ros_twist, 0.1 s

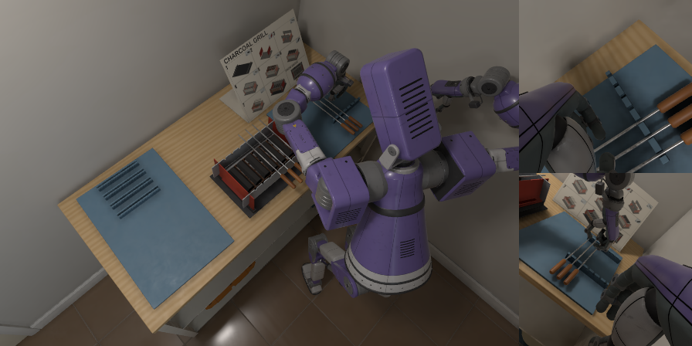R 321 -287 252, 0 0 -100, 82 57 0, 28, tips 15 25 124, 23 69 125, 6 68 125, -10 40 66. L 547 -35 100, -17 28 -95, -47 82 33, 9, tips 18 -30 106, 18 -64 107, 7 -44 74, -10 -40 66. Base. Camera -273 512 1222, 44 -12 -89, -24 -97 1

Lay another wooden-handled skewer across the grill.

right_twist: {linear: {x: 0.000, y: 0.000, z: 0.000}, angular: {x: 0.00, y: 0.00, z: 0.00}}
right_gripper: {position: 0.028}
right_thumb: {thumb_x: 0.000, thumb_y: 0.000, thumb_z: 0.000}
right_index: {index_x: 0.000, index_y: 0.000, index_z: 0.000}
right_middle: {middle_x: 0.000, middle_y: 0.000, middle_z: 0.000}
right_ring: {ring_x: 0.000, ring_y: 0.000, ring_z: 0.000}
left_twist: {linear: {x: 0.023, y: -0.038, z: -0.111}, angular: {x: 0.00, y: 0.00, z: 0.00}}
left_gripper: {position: 0.009}
left_thumb: {thumb_x: 0.000, thumb_y: 0.000, thumb_z: 0.000}
left_index: {index_x: 0.000, index_y: 0.000, index_z: 0.000}
left_middle: {middle_x: 0.000, middle_y: 0.000, middle_z: 0.000}
left_ring: {ring_x: 0.000, ring_y: 0.000, ring_z: 0.000}
cmd_vel: {linear: {x: 0.000, y: 0.000}, angular: {z: 0.00}}
